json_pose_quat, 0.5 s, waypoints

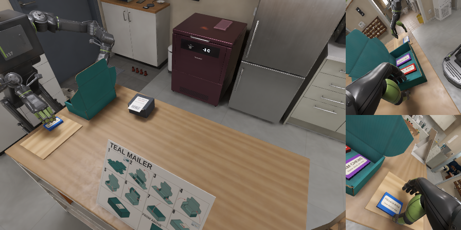R 444 -171 935, 0 1 -100, 100 -8 0, 72, tips 15 3 124, 21 90 126, 4 90 125, -13 91 122, -27 88 109. L 468 227 969, -2 0 -100, -19 98 0, 30, tips 15 -24 125, 21 -69 126, 4 -69 125, -13 -70 122, -28 -72 109. Base. Camera 1353 -508 1702, -32 63 -71, 88 47 3
{"right": {"position": [0.444, -0.171, 0.935], "rotation": [0.004, -0.733, -0.680, -0.003], "gripper": 0.072, "thumb": [0.015, 0.003, 0.124], "index": [0.021, 0.090, 0.126], "middle": [0.004, 0.090, 0.125], "ring": [-0.013, 0.091, 0.122], "little": [-0.027, 0.088, 0.109]}, "left": {"position": [0.468, 0.227, 0.969], "rotation": [0.008, 0.093, -0.996, -0.001], "gripper": 0.030, "thumb": [0.015, -0.024, 0.125], "index": [0.021, -0.069, 0.126], "middle": [0.004, -0.069, 0.125], "ring": [-0.013, -0.070, 0.122], "little": [-0.028, -0.072, 0.109]}, "base": [0.000, 0.000, 0.000]}

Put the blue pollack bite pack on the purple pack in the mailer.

{"right": {"position": [0.437, -0.166, 0.872], "rotation": [0.004, -0.740, -0.673, -0.002], "gripper": 0.073, "index": [0.021, 0.091, 0.126], "ring": [-0.013, 0.090, 0.122], "little": [-0.028, 0.092, 0.108]}, "left": {"gripper": 0.029, "thumb": [0.015, -0.025, 0.125], "index": [0.021, -0.068, 0.125]}}
